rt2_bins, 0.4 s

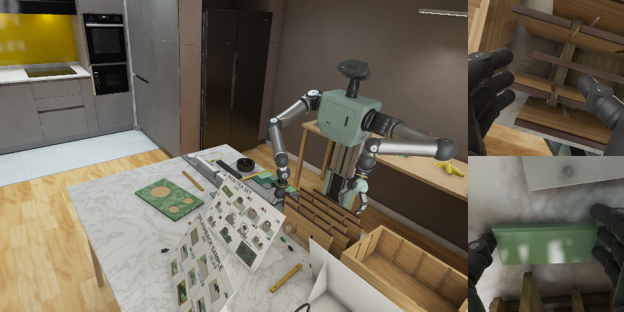R 533 22 19, -2 9 -100, -100 5 2, 98, tips 0 -59 146, 23 48 147, 0 58 146, -23 55 146. L 477 382 242, 40 14 -91, 22 -97 -6, 62, tips 0 41 145, 23 -39 147, 0 -39 147, -23 -39 147. Base. Camera 1634 906 1080, -56 -68 -47, -79 60 7

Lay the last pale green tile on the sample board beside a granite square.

0 126 116 128 128 128 128 86 128 128 127 128 130 128 128 126 128 128 128 128 128 128 128 128 128 128 130 128 128 128 128 128 128 128 128 128 128 128 128 128 128 128
